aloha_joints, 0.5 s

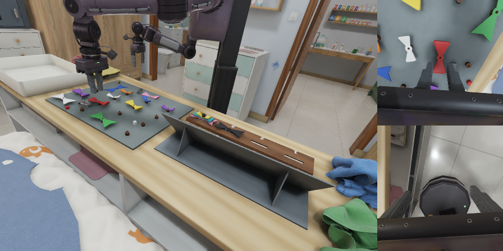R joints 5 0 -19 107 5 -112 30, 441 -110 835, 0 0 -100, -26 -96 0, 110. L joints 68 63 -74 76 -84 -8 81, 495 434 858, 0 0 -100, 36 93 0, 25. Torso joints 727. Base. Camera 184 1130 1157, -9 -84 -53, -99 3 12
[1.193, 1.102, -1.298, 1.332, -1.465, -0.148, 1.406, 0.23, 0.085, 0.003, -0.330, 1.872, 0.082, -1.951, 0.518, 1.00, 0.727, 0.000, 0.000, 0.000]

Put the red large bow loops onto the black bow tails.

[1.190, 1.081, -1.408, 1.293, -1.353, -0.121, 1.386, 0.23, 0.085, 0.003, -0.330, 1.870, 0.082, -1.949, 0.518, 1.00, 0.728, 0.000, 0.000, 0.000]
